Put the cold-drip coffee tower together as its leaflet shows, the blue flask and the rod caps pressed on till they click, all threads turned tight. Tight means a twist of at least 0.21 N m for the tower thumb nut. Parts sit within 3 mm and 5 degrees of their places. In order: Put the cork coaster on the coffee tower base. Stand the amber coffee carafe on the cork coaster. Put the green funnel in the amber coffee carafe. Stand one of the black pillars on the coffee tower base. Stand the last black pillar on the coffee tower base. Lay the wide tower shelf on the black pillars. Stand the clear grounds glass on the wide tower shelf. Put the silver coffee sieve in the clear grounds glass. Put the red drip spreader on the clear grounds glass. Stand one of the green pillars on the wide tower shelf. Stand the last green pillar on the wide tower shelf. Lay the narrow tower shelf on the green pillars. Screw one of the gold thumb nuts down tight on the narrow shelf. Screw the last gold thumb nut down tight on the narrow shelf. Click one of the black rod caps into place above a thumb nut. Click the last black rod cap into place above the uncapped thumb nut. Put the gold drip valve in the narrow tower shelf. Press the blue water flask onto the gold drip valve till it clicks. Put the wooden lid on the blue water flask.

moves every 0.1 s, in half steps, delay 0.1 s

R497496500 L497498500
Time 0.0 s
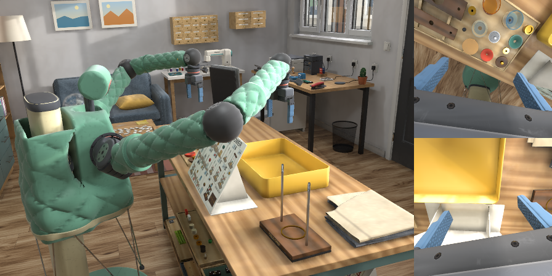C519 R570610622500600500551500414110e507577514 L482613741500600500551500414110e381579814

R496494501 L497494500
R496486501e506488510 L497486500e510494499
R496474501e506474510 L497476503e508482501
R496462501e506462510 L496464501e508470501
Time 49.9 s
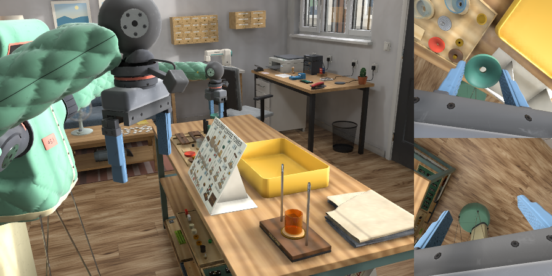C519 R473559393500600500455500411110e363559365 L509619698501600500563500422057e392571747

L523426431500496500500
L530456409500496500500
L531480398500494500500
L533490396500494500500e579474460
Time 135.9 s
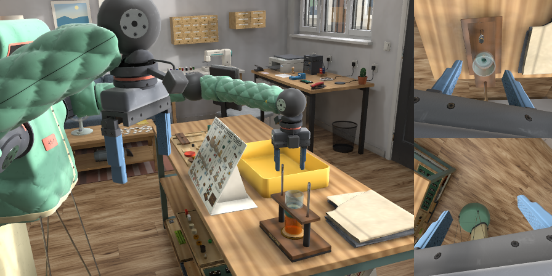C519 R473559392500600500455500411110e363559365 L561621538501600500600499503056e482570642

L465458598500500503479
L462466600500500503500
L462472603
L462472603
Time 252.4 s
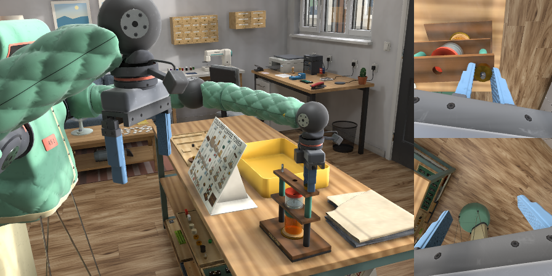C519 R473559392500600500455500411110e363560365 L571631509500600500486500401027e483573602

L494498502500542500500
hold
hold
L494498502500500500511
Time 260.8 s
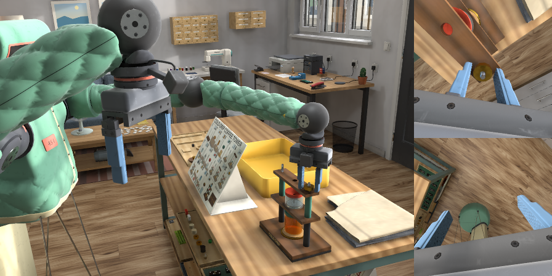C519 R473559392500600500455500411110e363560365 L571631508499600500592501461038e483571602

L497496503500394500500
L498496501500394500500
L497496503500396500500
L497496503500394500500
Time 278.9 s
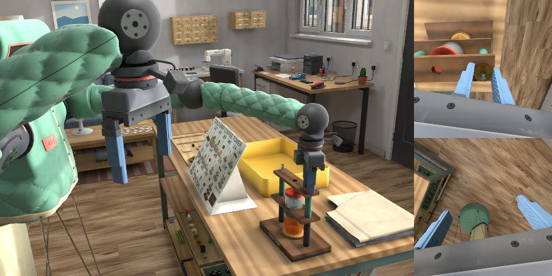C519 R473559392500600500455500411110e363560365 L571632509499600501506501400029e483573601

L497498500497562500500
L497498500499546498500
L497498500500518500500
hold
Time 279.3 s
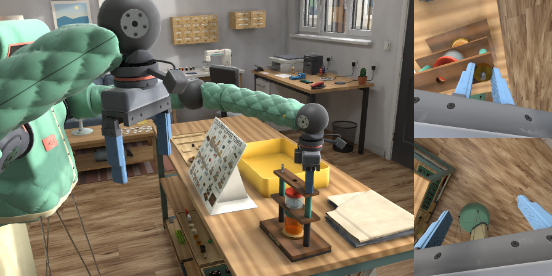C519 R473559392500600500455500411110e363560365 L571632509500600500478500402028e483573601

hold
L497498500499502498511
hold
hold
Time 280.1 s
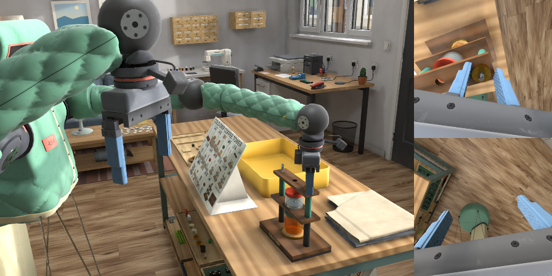C519 R473559392500600500455500411110e363560365 L571632508500600501482501402039e483573601

L497498503500398500500
L497498503499402498500
L497496503499440498500
L498496504500478500500
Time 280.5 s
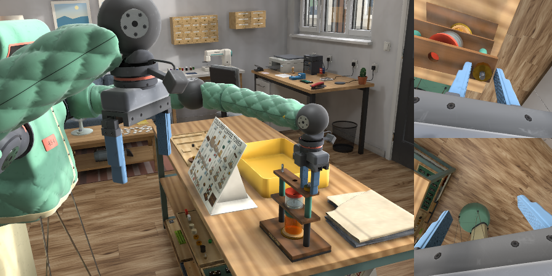C519 R473559392500600500455500411110e363560365 L571632508500600500548500413039e483573602

hold
L497496503500500500481
hold
hold
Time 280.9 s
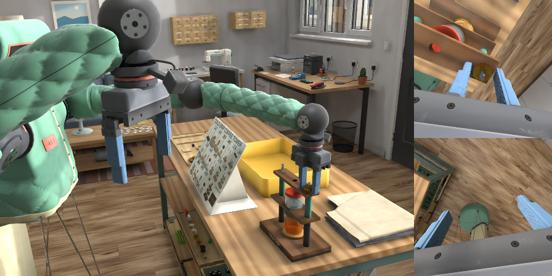C519 R473559392500600500455500411110e363560365 L571632508499600500552500414038e483573601

hold
L497498503500504500500
L497498503500522500500
L497498503499540498500
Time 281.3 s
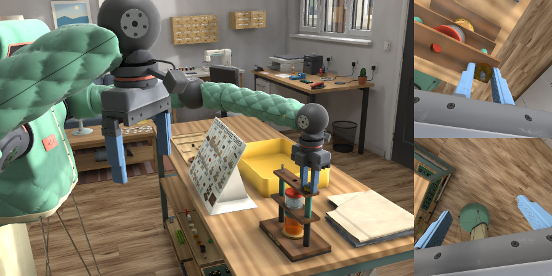C519 R473559392500600500455500411110e363560365 L571632508499600500550501413028e483573601

L498498501499532498500
hold
hold
hold
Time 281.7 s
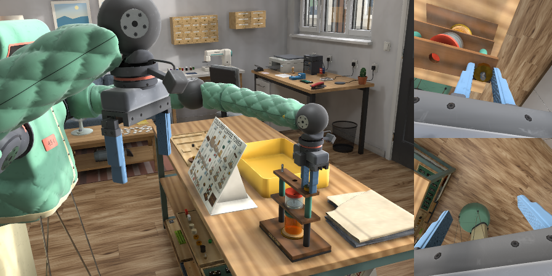C519 R473559392500600500455500411110e363560365 L571632509500600500535500406029e483573602

L496498501500536500500e496508467
L496498501500564500500
L497496503500548500500
L498496501500516500500
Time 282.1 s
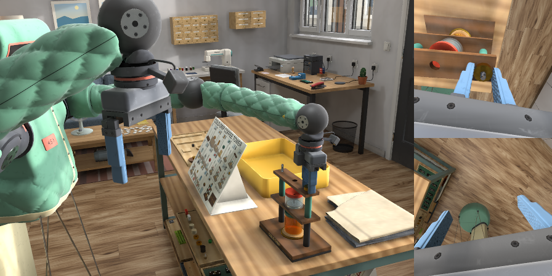C519 R473559392500600500455500411110e363559365 L571632509500600500508500400029e483573602

hold
hold
L497496500499534498500
L497496500499562498500
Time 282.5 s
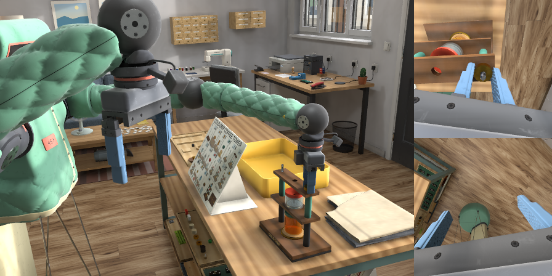C519 R473559392500600500455500411110e363560365 L571632509500600501501501400029e483573602

L496496501500546500500
hold
hold
hold
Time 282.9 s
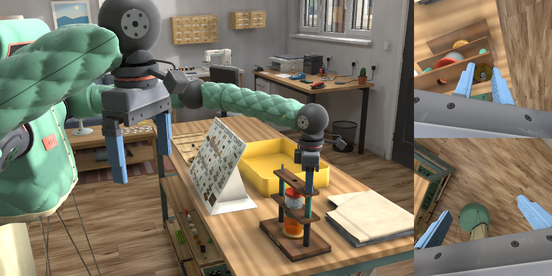C519 R473559392500600500455500411110e363560365 L571632509500600501476501403028e483573602

L497496500497502500511
hold
L497496500500502500500
hold
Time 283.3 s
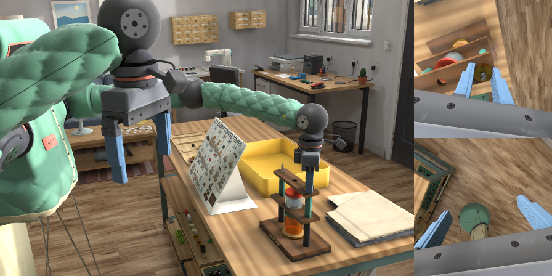C519 R473559392500600500455500411110e363560365 L571632509500600501476500403028e483573601

hold
L497498503
L495496504499494498500
L497496505499458498500
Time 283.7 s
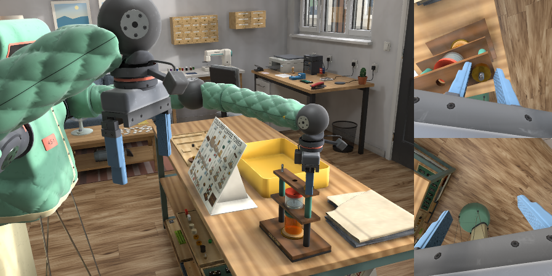C519 R473559392500600500455500411110e363559365 L571632508500600500477500403039e483573602

L498496504500418500500
L497496503500398500500
L496496501500400500500
L497498503500440500500
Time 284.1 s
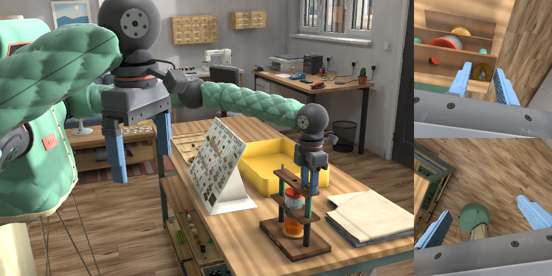C519 R473559392500600500455500411110e363560365 L571632508500600500542500409039e483572601

L497498503500480500500
hold
L497496503499500498481
hold
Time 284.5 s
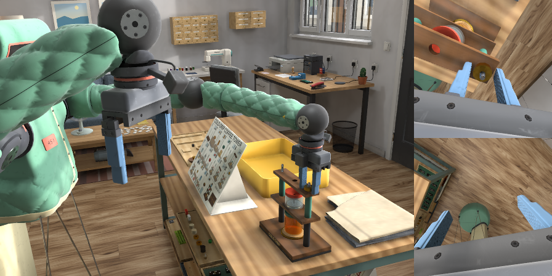C519 R473559392500600500455500411110e363559365 L571632508500600500551500414039e483572602

hold
hold
L497496503
hold
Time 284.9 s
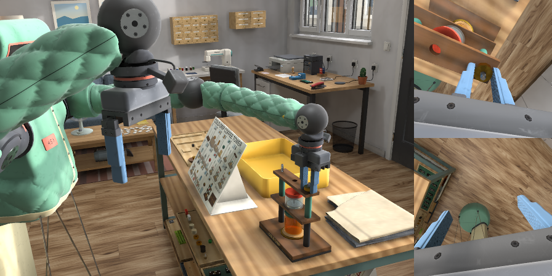C519 R473559392500600500455500411110e363559365 L571632508500600500551500414028e483572602

L497496503500504500500
L497496503500524500500
L497496503500542500500
L497496503500532500500
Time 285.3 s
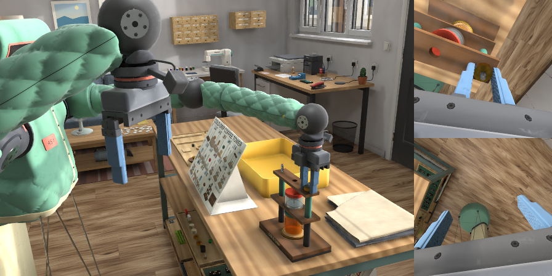C519 R473559392500600500455500411110e363559365 L571632508500600500538500407029e483573602

hold
L498496501500504500500
hold
hold
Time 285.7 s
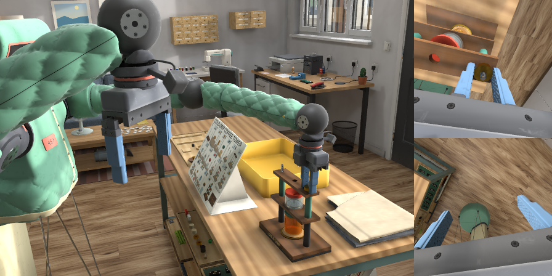C519 R473559392500600500455500411110e363560365 L571632508499600500533501406029e483573601

L497496503500502500510
hold
hold
L497496503
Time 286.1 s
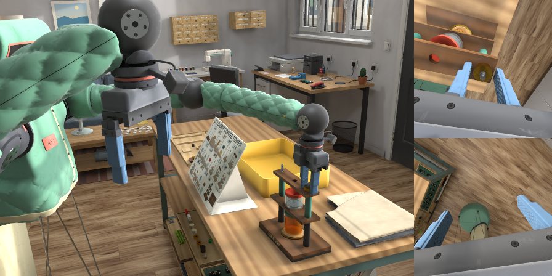C519 R473559392500600500455500411110e363559365 L571632508499600500532501405039e483573601

L497496503499492498500
L497496503499456498500
L497498503500418500500
L497498503500398500500
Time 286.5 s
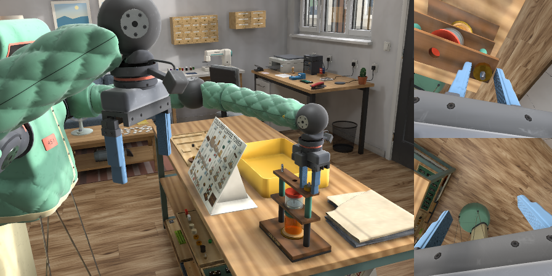C519 R473559392500600500455500411110e363559365 L571632508500600500560500420039e483572602

L497496503500396500500
L497496503500396500500
L497496503500396500500e494504465
L497496503500396500500
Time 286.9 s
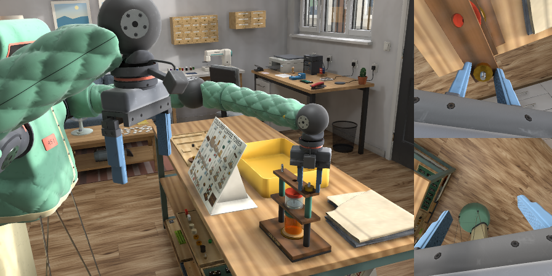C519 R473559392500600500455500411110e363560365 L571632508499600500599501486039e483571601

L497494503499404498500
L497496503499438498500
L498496504500478500500
hold
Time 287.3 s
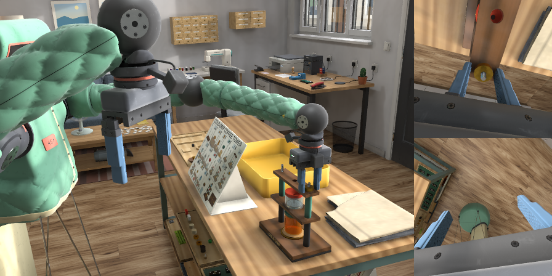C519 R473559392500600500455500411110e363560365 L571632508500600500595500532039e483570602

L496498501500500500481
hold
L497496503
hold
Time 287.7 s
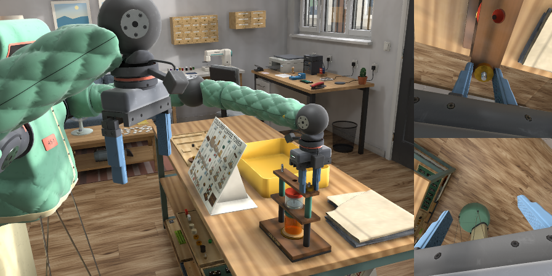C519 R473559392500600500455500411110e363560365 L571632508500600500595500533029e483570601

hold
hold
L495496504500508500500
L495496504500542500500
L495496504500580500500
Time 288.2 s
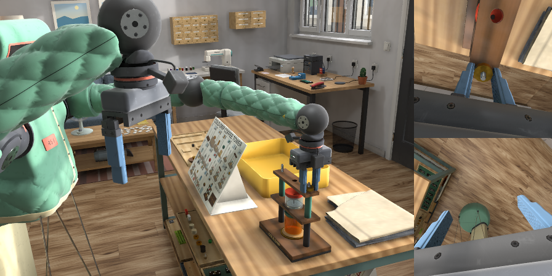C519 R473559392500600500455500411110e363560365 L571632508500600500598500521030e483571602

L497496503500600500500
L497496503500602500500
L497496503498598501500
L497496503498600501500
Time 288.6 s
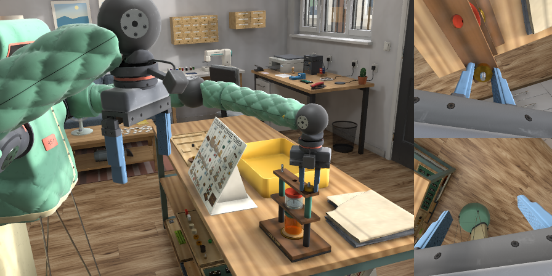C519 R473559392500600500455500411110e363560365 L571632508500600500586500449030e483572602

L497496503500602500500
L497498503500596500500
L497498503500558500500
hold
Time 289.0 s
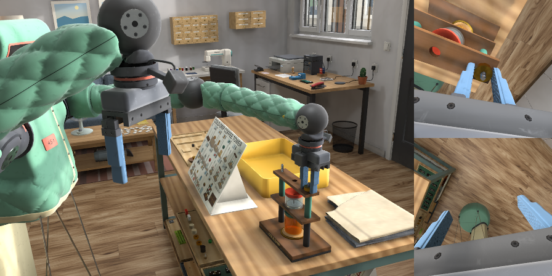C519 R473559392500600500455500411110e363560365 L571632508500600500541500409029e483573602

L497498503500504500500
hold
L497498503500502500510
hold
hold
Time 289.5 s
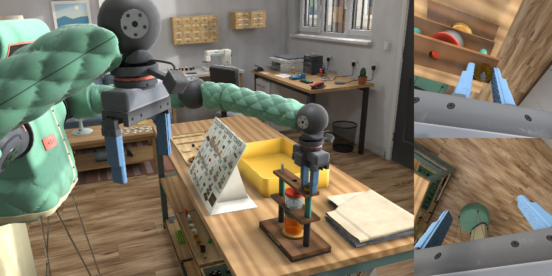C519 R473559392500600500455500411110e363560365 L571632508500600500539500408038e483573602

hold
L497496503500494500500
L497494503500456500500
L497496503500418500500
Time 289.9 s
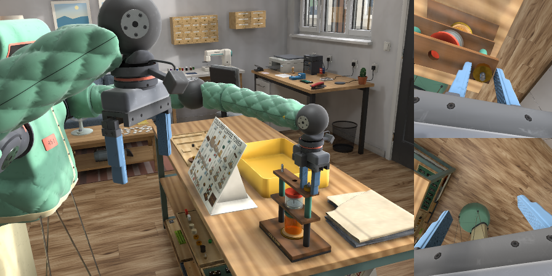C519 R473559392500600500455500411110e363560365 L571632508499600500551500414039e483573601

L497496503500400500500
L497496503500396500500
L497496503500396500500
L497496503499396498500e497502469
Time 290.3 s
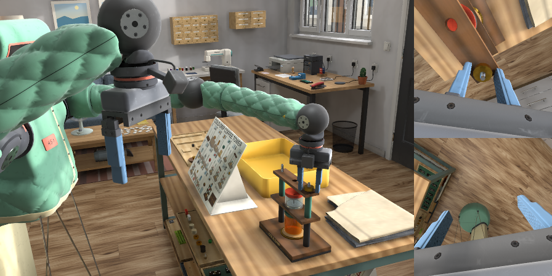C519 R473559392500600500455500411110e363560365 L571632508499600500596501473039e483572601

L497496503500394497500
L497494503500402500500
L497496503500440500500
L498498504500478500500
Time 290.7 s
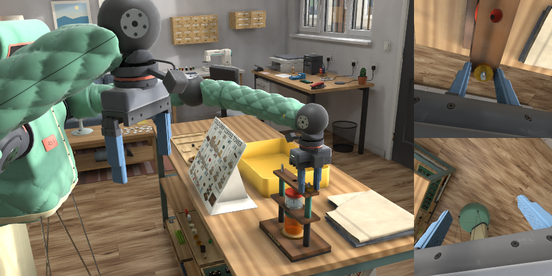C519 R473559392500600500455500411110e363560365 L571632508500600500593500537039e483570601

hold
L497496503500500500481
hold
hold
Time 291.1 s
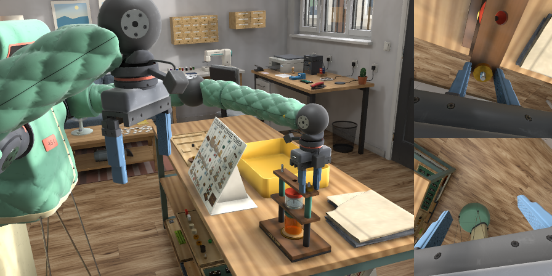C519 R473559392500600500455500411110e363560365 L571632508500600500592500539031e483570601

hold
L497498503499508498500
L497498503499542498500
L495498504500580500500
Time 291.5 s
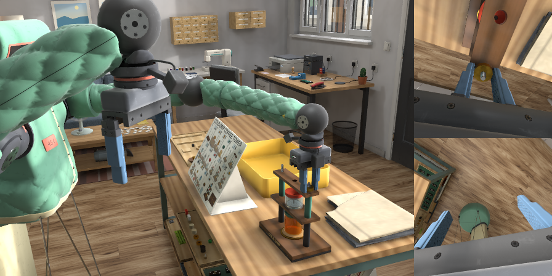C519 R473559392500600500455500411110e363560365 L571632508500600500596500527030e483570602

L497498503500598500500
L497496503500600500500
L497496503500600500500
L497496503500600500500
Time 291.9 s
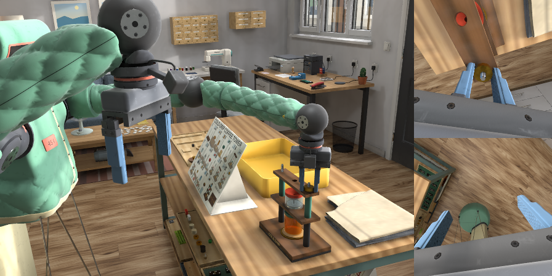C519 R473559392500600500455500411110e363560365 L571632508500600500590500456030e483572602

L497496503500600500500
L498498504500594500500
L497498503500560500500
L497498503500520500500
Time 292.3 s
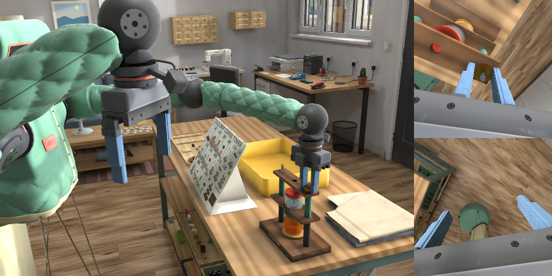C519 R473559392500600500455500411110e363560365 L571632508500600500547500412029e483573602

hold
hold
L497498503500502500510
hold
hold
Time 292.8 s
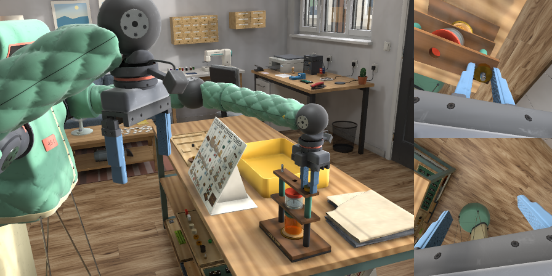C519 R473559392500600500455500411110e363560365 L571632508500600500546500411038e483573602

L497496503
L497494503500494500500
L497496503500456500500
L497496503500418500500
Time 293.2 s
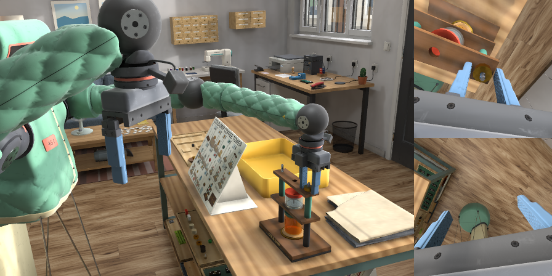C519 R473559392500600500455500411110e363560365 L571632508500600500558500418038e483572601

L497496503500400500500
L497496503500396500500
L497496503500396500500
L497496503499396498500
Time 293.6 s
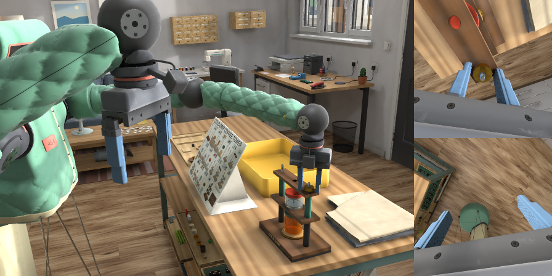C519 R473559392500600500455500411110e363560365 L571632508499600500598501481038e483572601

L497496503499396498500e497504471
L497496503500404500500
L497496503500438500500
L497498503500476500500
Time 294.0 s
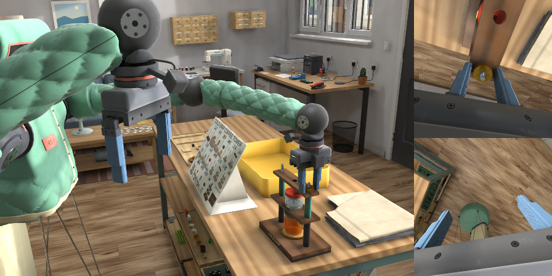C519 R473559392500600500455500411110e363560365 L571632508500600500590500544038e483570602

hold
L497496503500500500482
hold
hold
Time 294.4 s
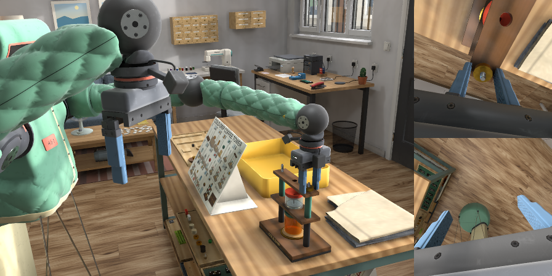C519 R473559392500600500455500411110e363560365 L571632508500600500589500546032e483570601

hold
L497496503500508500500
L497496503500542500500
L497496503500580500500
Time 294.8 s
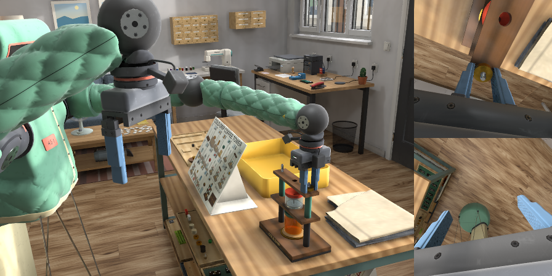C519 R473559392500600500455500411110e363560365 L571632508499600500594500535030e483571601

L497496503499600498500
L497496503499600498500
L497496505500602500500
L498496504500600500500
